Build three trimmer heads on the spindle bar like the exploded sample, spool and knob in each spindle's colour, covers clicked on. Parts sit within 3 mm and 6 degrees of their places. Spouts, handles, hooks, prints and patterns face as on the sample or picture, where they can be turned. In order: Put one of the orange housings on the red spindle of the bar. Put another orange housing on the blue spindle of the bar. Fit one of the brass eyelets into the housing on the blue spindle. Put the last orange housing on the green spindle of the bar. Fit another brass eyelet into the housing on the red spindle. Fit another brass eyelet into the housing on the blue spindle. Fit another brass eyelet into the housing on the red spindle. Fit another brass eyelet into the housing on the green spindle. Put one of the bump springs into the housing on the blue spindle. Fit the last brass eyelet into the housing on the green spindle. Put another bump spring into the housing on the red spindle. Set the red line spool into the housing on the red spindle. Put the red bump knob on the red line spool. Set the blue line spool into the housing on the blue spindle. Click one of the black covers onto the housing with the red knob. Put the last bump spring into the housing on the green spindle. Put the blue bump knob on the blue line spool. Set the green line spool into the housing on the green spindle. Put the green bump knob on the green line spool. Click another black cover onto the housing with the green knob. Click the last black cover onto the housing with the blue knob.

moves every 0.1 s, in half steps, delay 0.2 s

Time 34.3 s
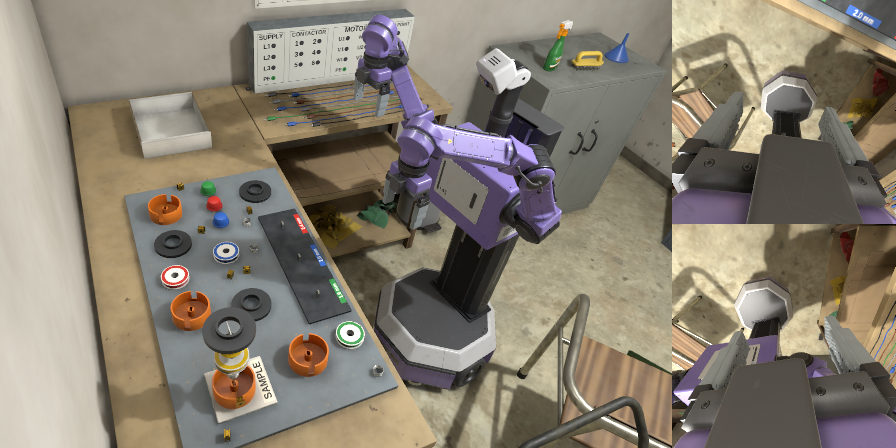C543 R547695584500600500443500582094e568685652 L565708485500600500443500582094e642680504

hold
R500496500 L500496500
R500488500e500488500 L500488500e500488500
R500476500e500476500 L500476500e500474500
R502462499e496462502 L500462500e502458499
R503450501e500450500 L500450500e500452500
R500438500e507442496 L500438500e496450502
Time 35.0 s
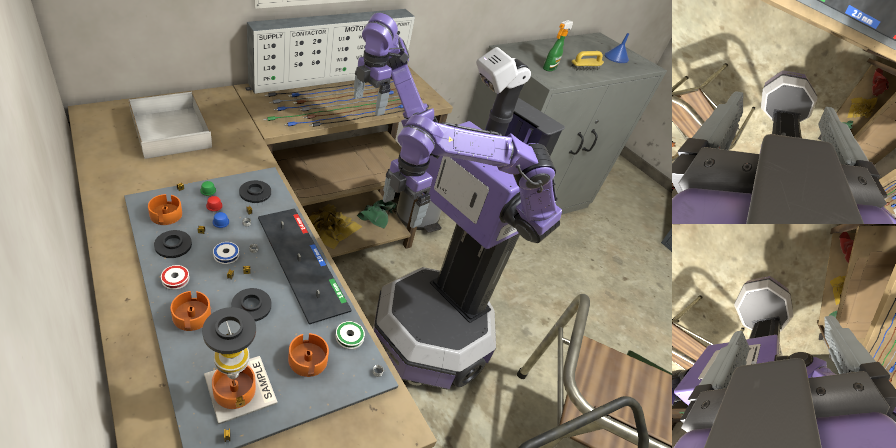C543 R547692584500600500443500582094e568681652 L565706485500600500443500582094e642677504

R500434500e511440494 L500436500e494450501
R500440500e507442496 L500440500e496450502
R500446500e503446501 L500446500e500448500
R500448500e498448501 L500448500e500448500
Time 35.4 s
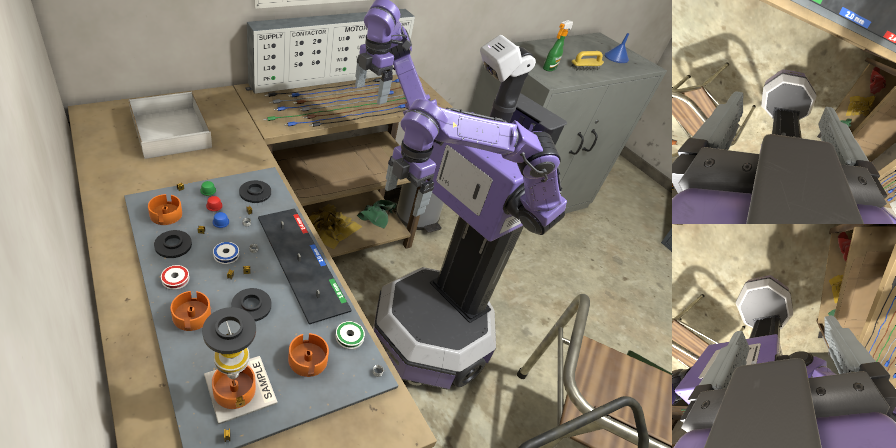C543 R547681584500600500443500582094e570670651 L565695485500600500443500582094e641668504

R500448500e498448501 L500448500e502446499
R500448500e498448501 L500448500e502446499
R500448500e500448500 L502448499e502446499
R500448500e500448500 L500448500e500448500
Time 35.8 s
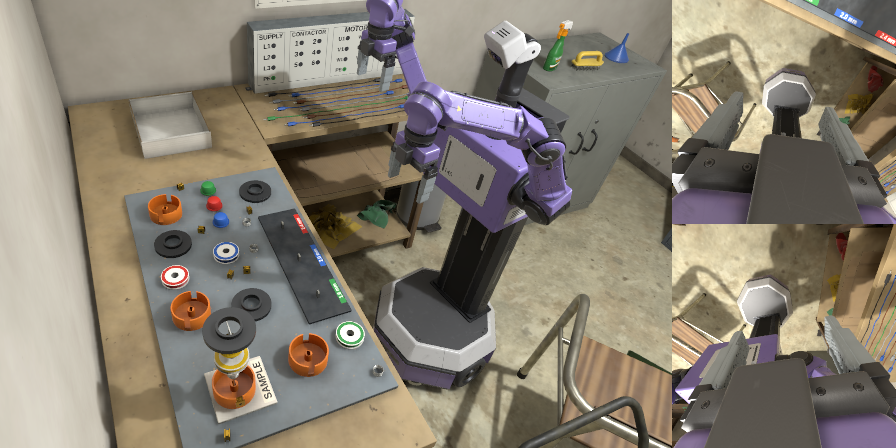C543 R547672584500600500443500582094e569661651 L565685485500600500443500582094e641658504

R501448502e500448500 L500448500e500448500
R501446502e500448500 L500446500e498448501
R500446500e500448500 L500446500e500446500
R500448500e500448500 L500448500e501446502
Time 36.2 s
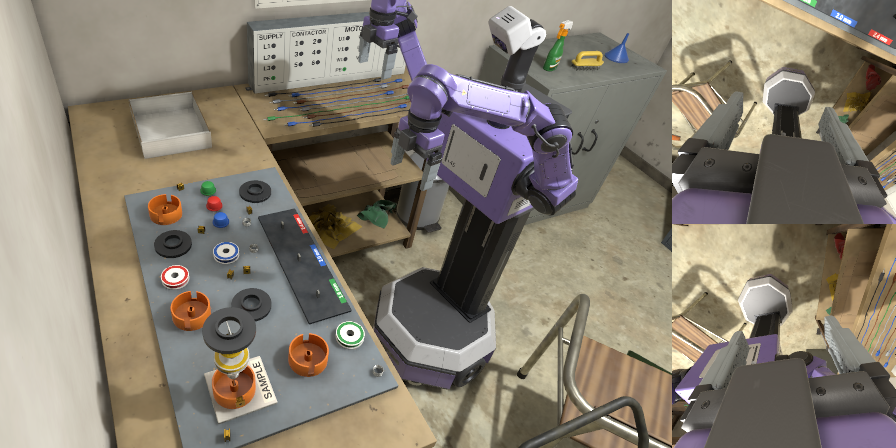C543 R547663584500600500443500582094e569652652 L565676485500600500443500582094e641649504

R500448500e500448500 L500448500e500448500
R500448500e500448500 L500448500e500448500
R500452500e496452502 L500452500e504446498
R500464500e488460507 L500464500e508448498
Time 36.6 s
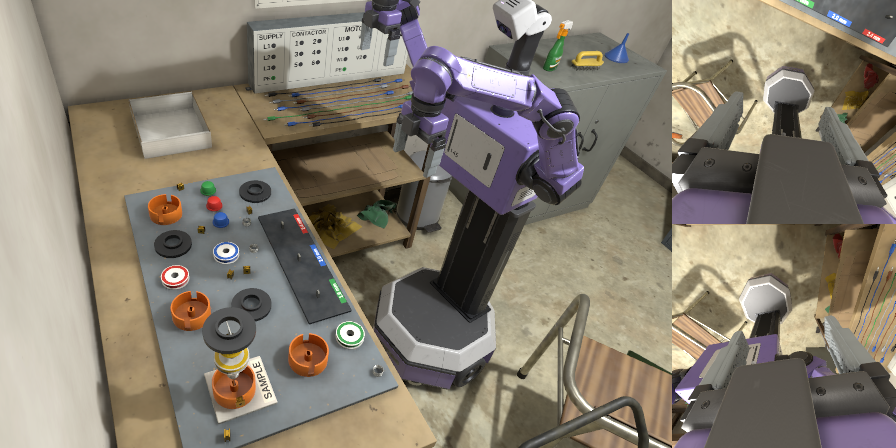C543 R547653584500600500443500582094e569642651 L565667485500600500443500582094e641640504

R500478500e489476506 L502478499e506462499
hold
hold
L500498500
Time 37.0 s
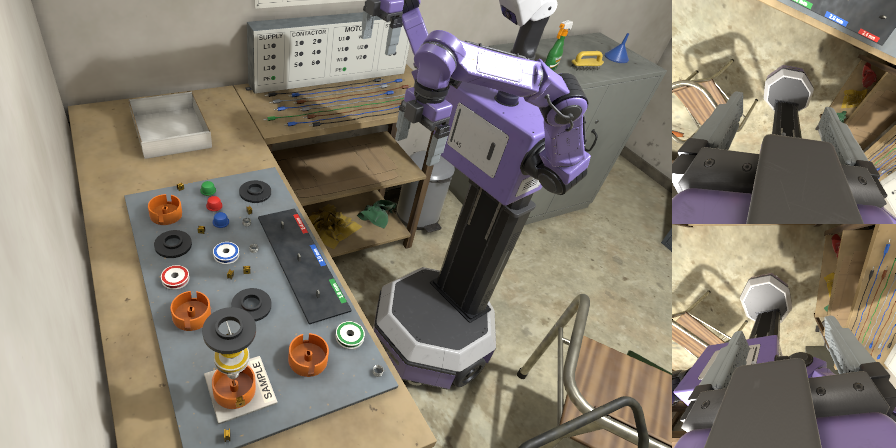C543 R547647584500600500443500582094e568637652 L565661485500600500443500582094e642632504

R502498499
hold
hold
B503500503
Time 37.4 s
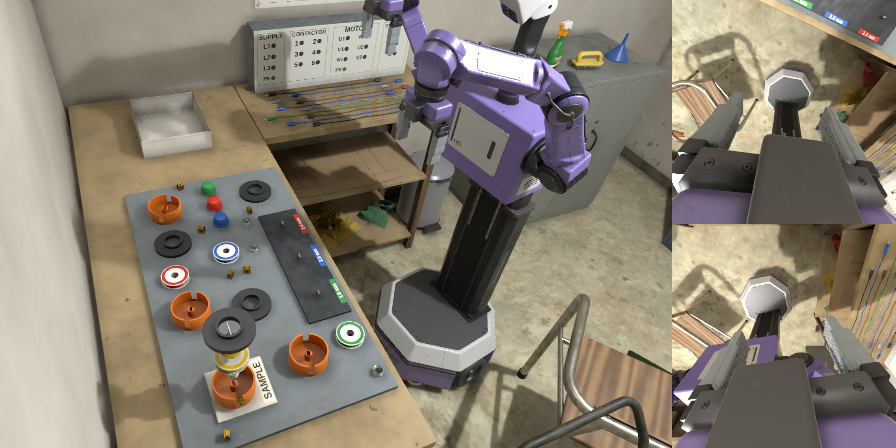C543 R547647584500600500443500582094e568637652 L565661485500600500443500582094e642633504

B512500515
B527501533
R492502490 L495504491 B541502550
B551503561
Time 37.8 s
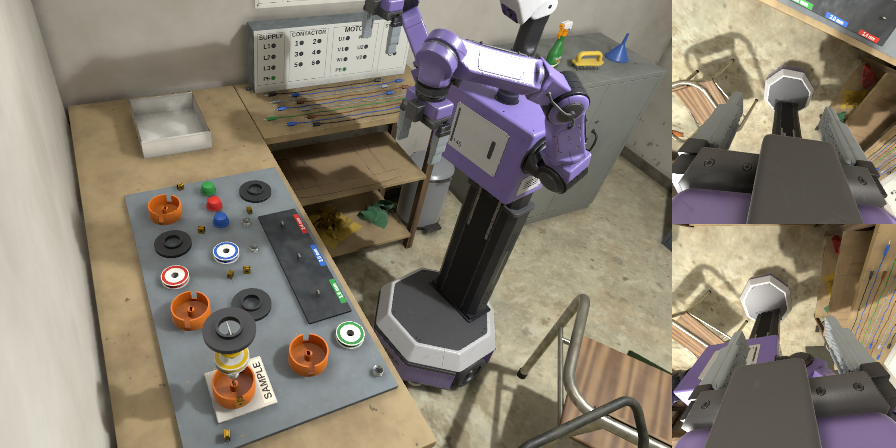C543 R544647579499600499440501580094e561637646 L566660480500600499440500580094e641633501

R490504482 L493508483 B556503567
L501502493 B556503568
B552503562
B542502552
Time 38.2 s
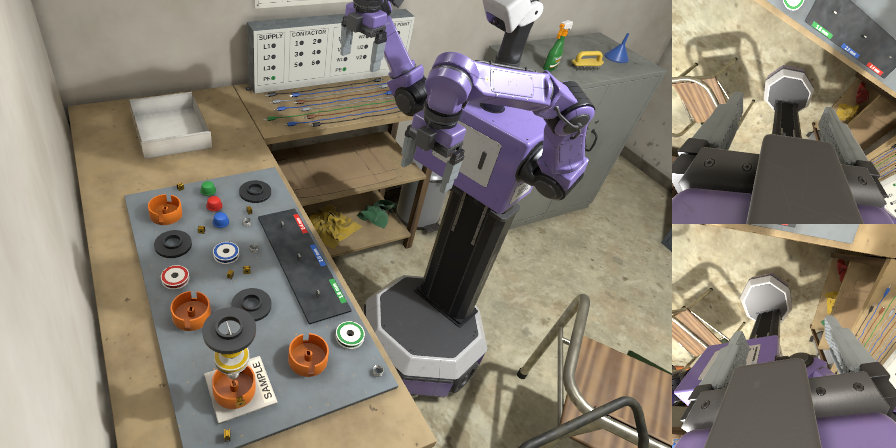C543 R530648547500600500428500569094e535637614 L568661453500600500428500569094e640633486

B530501535
L502496508 B515501517
R503496514 L500494512 B510500498
B518500479
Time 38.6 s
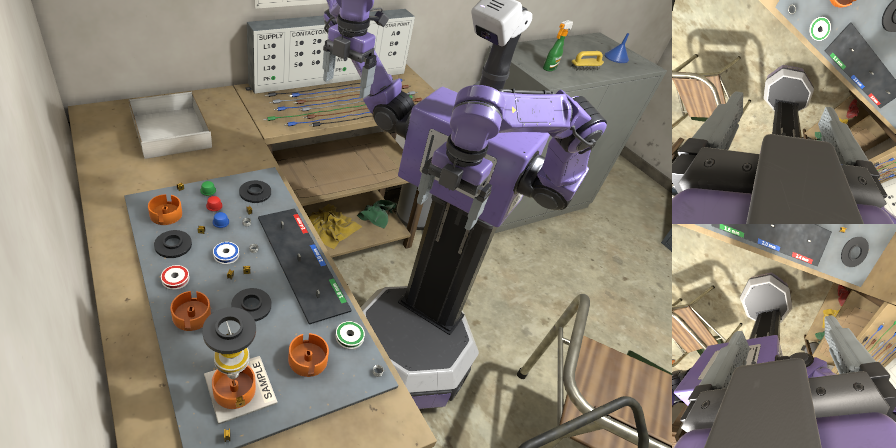C543 R524648520500600500419500559094e522637592 L574661432500600501419500559094e641632477

B534499462
L489504492 B548498450
L481512483 B557497441
R484508488 B560497439
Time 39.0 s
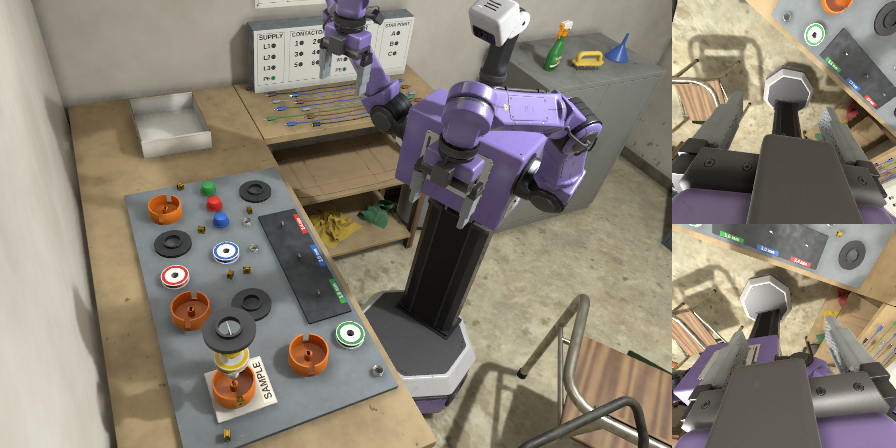C543 R519646523499600499423500564094e518637592 L562659432499600499424500564094e626633467

B557497441
B549498449
B537499461
R509496504 B522499477
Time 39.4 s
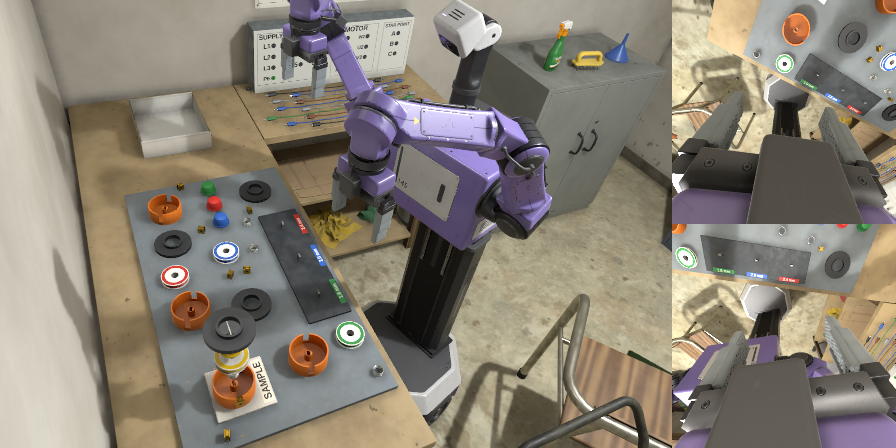C543 R495648521500600500435500576094e510637592 L522661424500600501436500577094e595633450

hold
R511494499 L512496498
L513494502
hold
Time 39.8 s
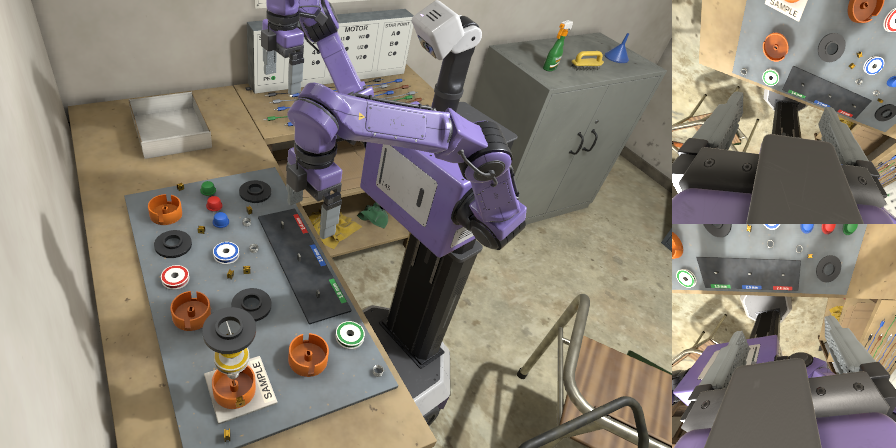C543 R488648523500600500440500580094e508637592 L509661424501600500440500580094e587633447

hold
hold
hold
R503500501 L503500501
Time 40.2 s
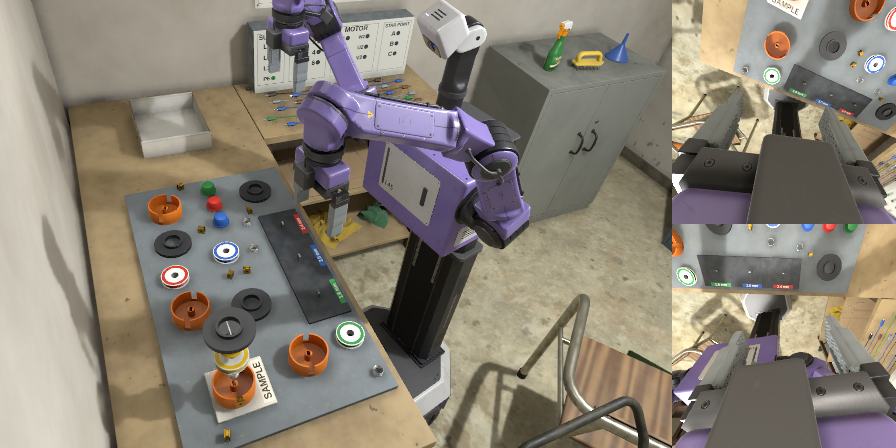C543 R489647523500600500440500580094e508637592 L511661424500600500440500580094e588633447

hold
hold
hold
hold
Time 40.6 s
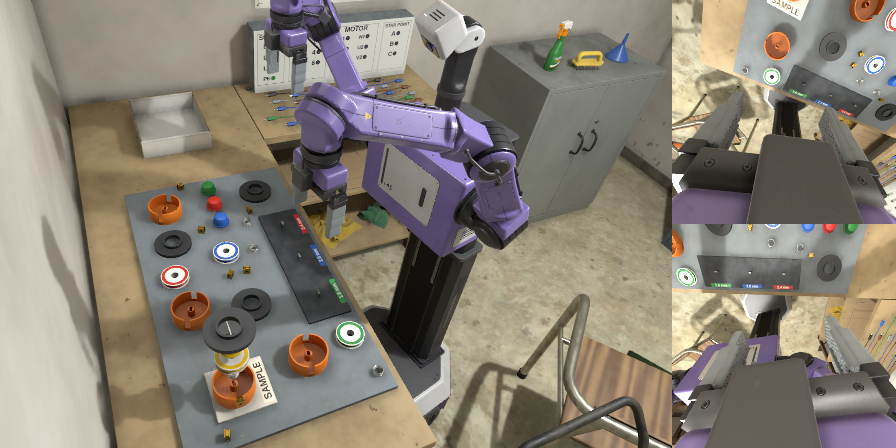C543 R490647523500600500440500580094e508637592 L512661424500600500440500580094e588633447

R487510501500500500460 L501518497500500500460
R472524504 L503540496
R442548507500504500505 L504580491500500500515
R414566509500506500500 L503616485500500500480
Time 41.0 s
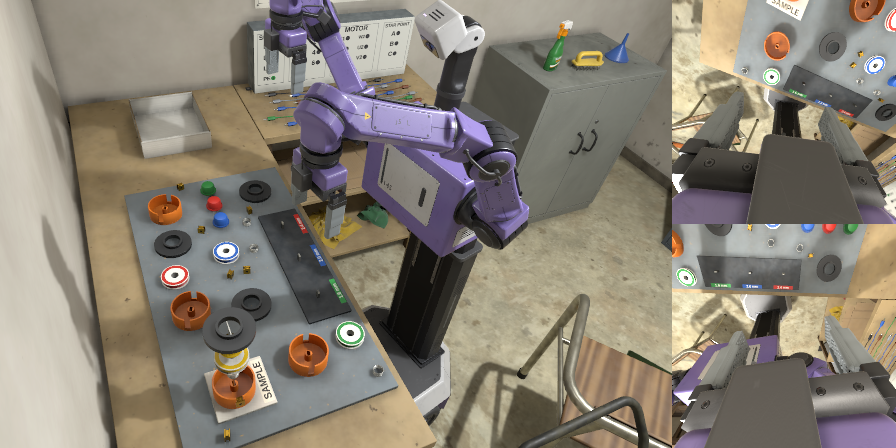C543 R488648523500600500440500580073e506638592 L511662424500600500440500580064e589632447

R385582511500510500500 L503648480
R370586512500514500460 L504662477
R366588514500518500460e445560500 L506666478e506512465
R366586514500522500460e456550495 L507668480
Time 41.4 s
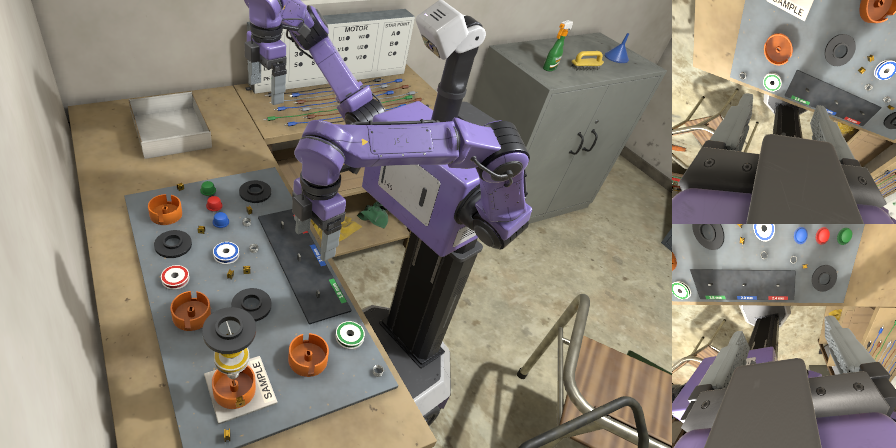C543 R473660525500600500443500582094e495649593 L512683422500600500440500580042e593631443

R369588515501524502473e463542491 L507668484
R368588513501524502500e465542485 L505668488
R371594514501524502500e462546480 L502668492
R373600513499526503500e460554477 L501668493
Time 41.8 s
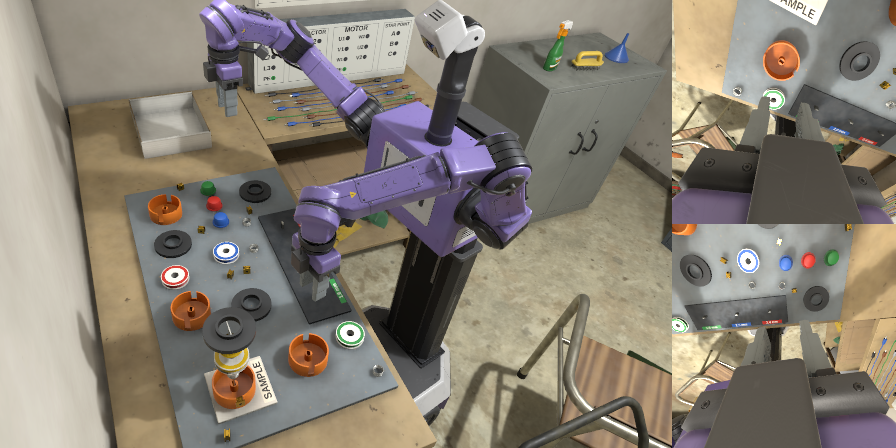C543 R449675527501600500455500589034e487657592 L513713418500600500440500580034e590635437

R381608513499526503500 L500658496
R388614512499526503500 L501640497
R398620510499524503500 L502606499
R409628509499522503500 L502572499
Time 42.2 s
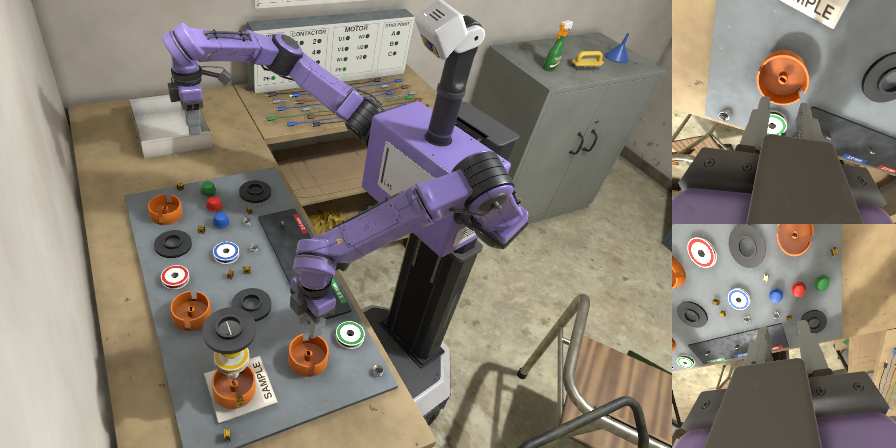C543 R428693529501600500469500595034e481666587 L513742417501600500440500580034e581644432

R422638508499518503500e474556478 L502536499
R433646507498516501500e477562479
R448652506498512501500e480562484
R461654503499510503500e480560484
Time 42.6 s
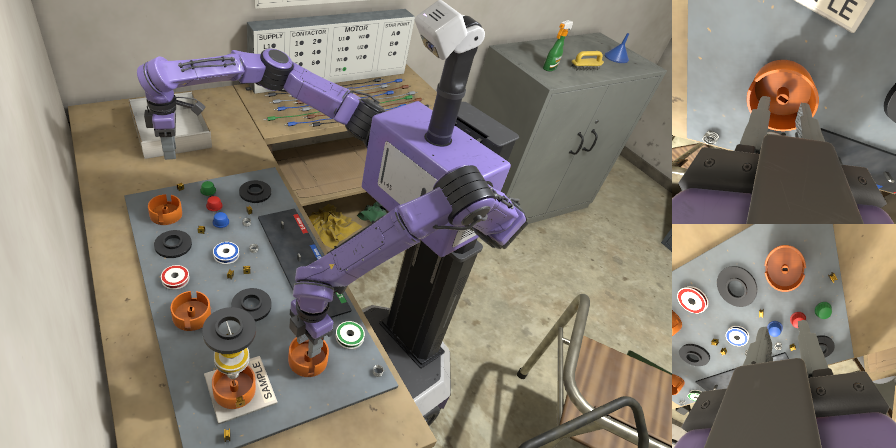C543 R410720531501600500482500598034e476676582 L514755417500600500440500580034e578647431

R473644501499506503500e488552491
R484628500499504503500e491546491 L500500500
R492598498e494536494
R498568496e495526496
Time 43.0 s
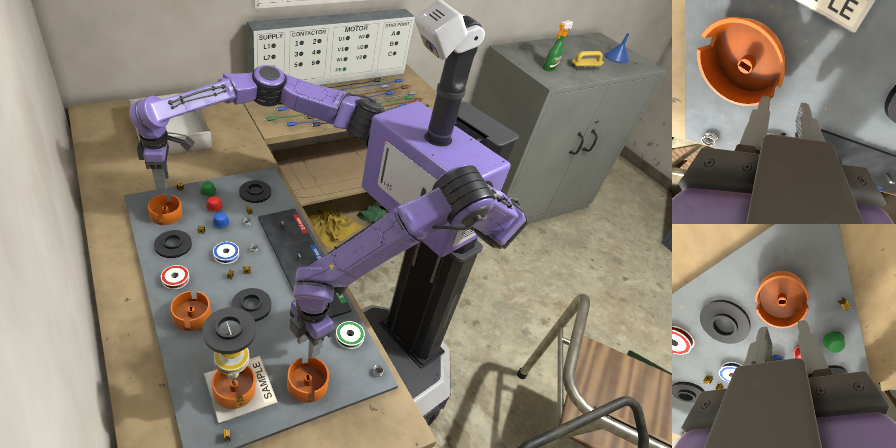C543 R405743532501600500487500599034e473685580 L514755417500600500440500580034e578647431

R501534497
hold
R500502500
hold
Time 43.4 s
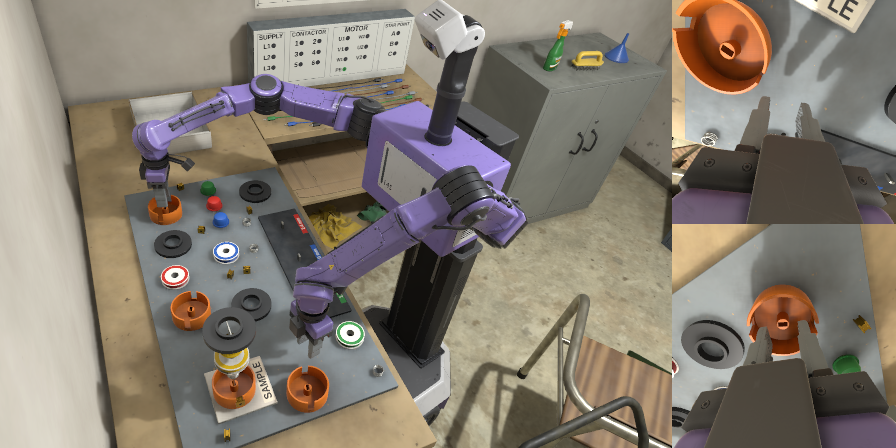C543 R404755532500600500488500599034e473689579 L514755417500600500440500580034e578647431

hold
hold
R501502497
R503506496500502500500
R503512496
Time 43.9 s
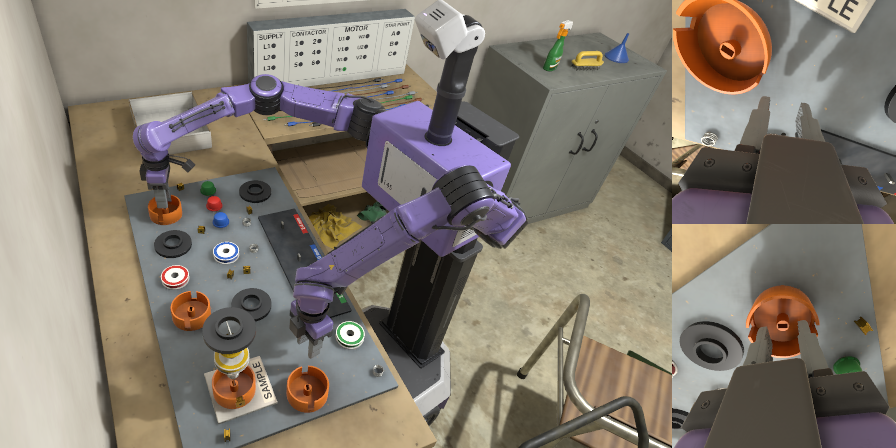C543 R404755532500600500488500599034e473689579 L514755417500600500440500580034e578647431

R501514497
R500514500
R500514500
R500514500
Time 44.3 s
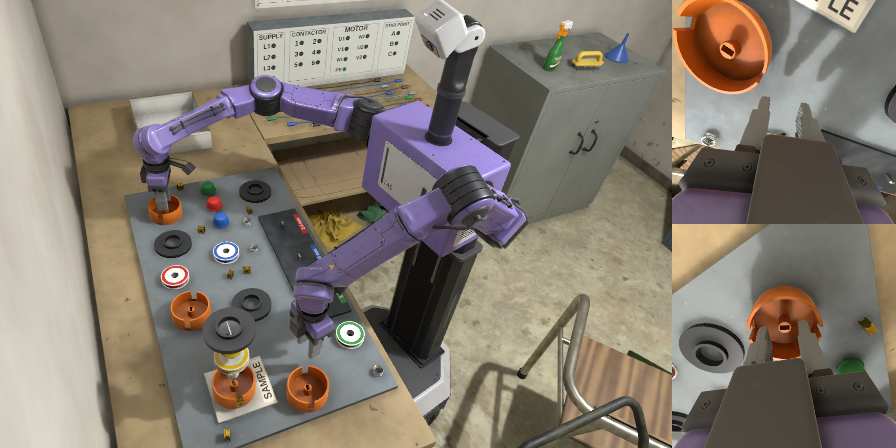C543 R404757532500600500488500599034e473689579 L514755417500600500440500580034e578647431

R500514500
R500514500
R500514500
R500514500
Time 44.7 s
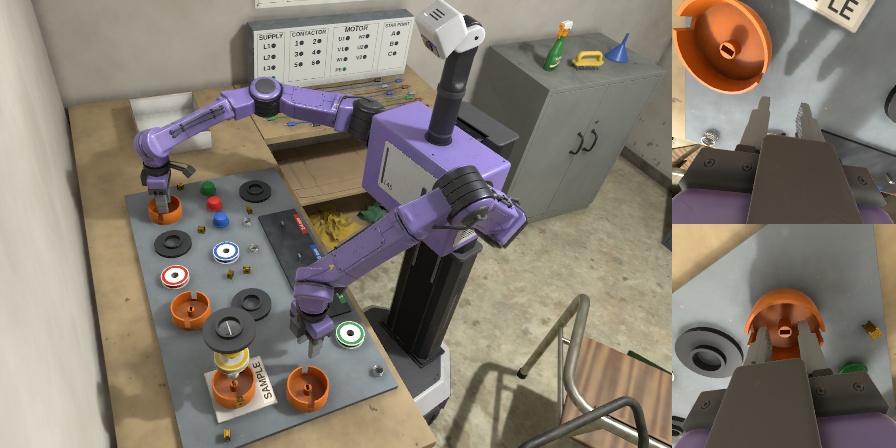C543 R404760532500600500488500599034e473690578 L514755417500600500440500580034e578647431

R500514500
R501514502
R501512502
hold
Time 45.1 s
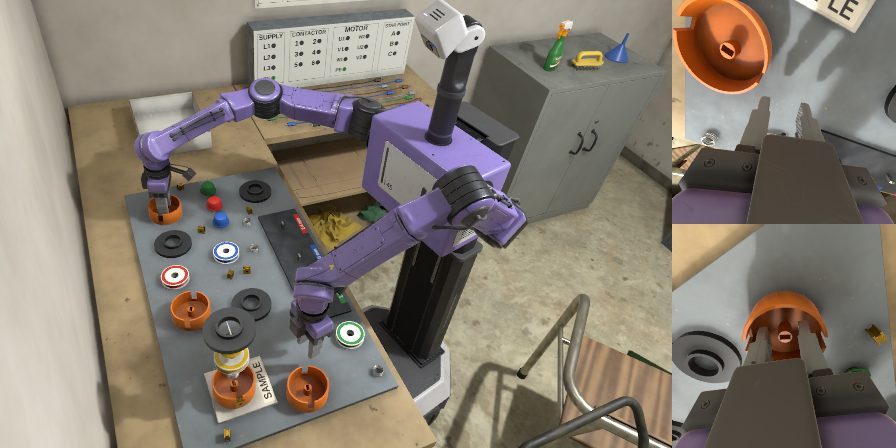C543 R404762532500600500488500599034e473691578 L514755417500600500440500580034e578647431

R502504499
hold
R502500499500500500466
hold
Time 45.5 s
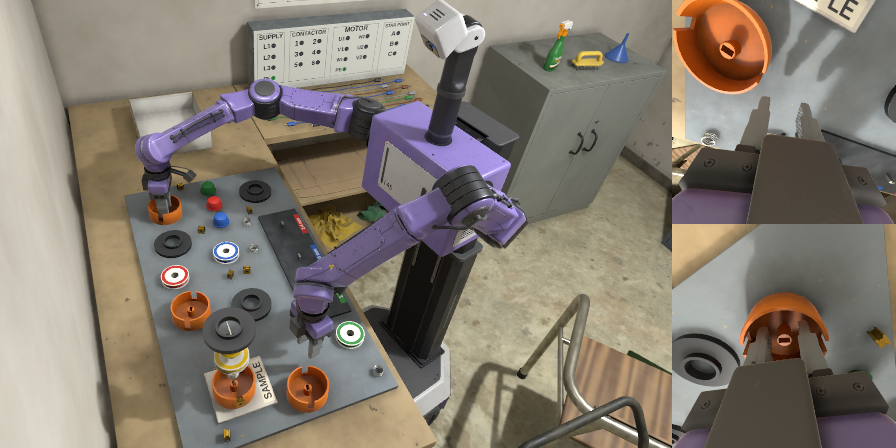C543 R405763532500600500488500599034e473692578 L514755417500600500440500580034e578647431

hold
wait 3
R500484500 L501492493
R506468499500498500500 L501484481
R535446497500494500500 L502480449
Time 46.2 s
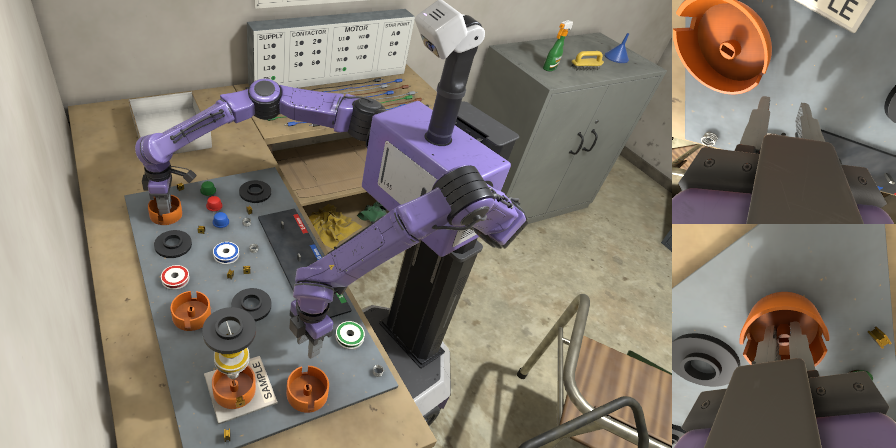C543 R405763532500600500488500599016e473691578 L514755417500600500440500580034e578647431

R570434494502490499500e517472564 L505484417
R608436489502484499500e526474584 L507496400
R632446487501480497500e529484587 L508506402
R645462486501478497500 L504518429
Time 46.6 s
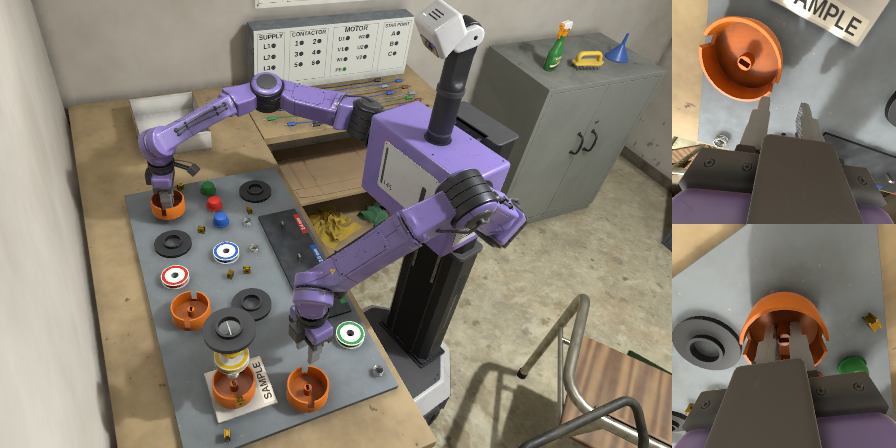C543 R412755531500600500485500599016e475687587 L514752407500600500440500580034e580649426

R651472488499478498500 L500520459
R654480488501478497500 L500516484
R655486488501478497500
R657492487501478497500
